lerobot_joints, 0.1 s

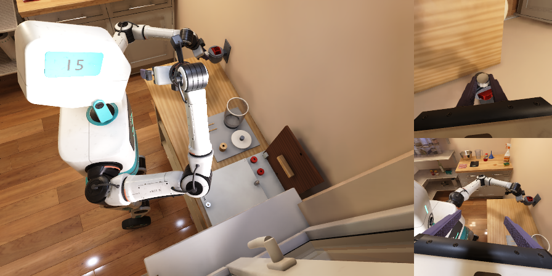R joints 108 11 -41 85 -57 95 5, 289 77 1396, -22 70 -68, 98 14 -17, 128. L joints 59 73 -53 99 -128 77 -148, 558 518 1013, 50 33 -80, -21 94 26, 36. Torso joints 400. Base. Camera 257 -476 2012, 18 42 -89, 97 -20 10
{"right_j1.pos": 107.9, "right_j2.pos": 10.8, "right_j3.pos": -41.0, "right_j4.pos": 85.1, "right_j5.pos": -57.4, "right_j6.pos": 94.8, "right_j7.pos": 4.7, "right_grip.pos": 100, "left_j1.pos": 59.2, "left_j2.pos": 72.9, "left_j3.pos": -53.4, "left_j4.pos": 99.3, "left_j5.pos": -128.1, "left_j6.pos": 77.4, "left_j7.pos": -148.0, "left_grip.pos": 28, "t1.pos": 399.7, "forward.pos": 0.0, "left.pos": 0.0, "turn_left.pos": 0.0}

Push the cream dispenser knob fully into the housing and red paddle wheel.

{"right_j1.pos": 107.8, "right_j2.pos": 10.9, "right_j3.pos": -41.0, "right_j4.pos": 85.0, "right_j5.pos": -57.4, "right_j6.pos": 94.8, "right_j7.pos": 4.6, "right_grip.pos": 100, "left_j1.pos": 59.2, "left_j2.pos": 72.7, "left_j3.pos": -53.4, "left_j4.pos": 99.3, "left_j5.pos": -128.9, "left_j6.pos": 76.9, "left_j7.pos": -147.7, "left_grip.pos": 45, "t1.pos": 399.9, "forward.pos": -0.1, "left.pos": 0.0, "turn_left.pos": 0.0}
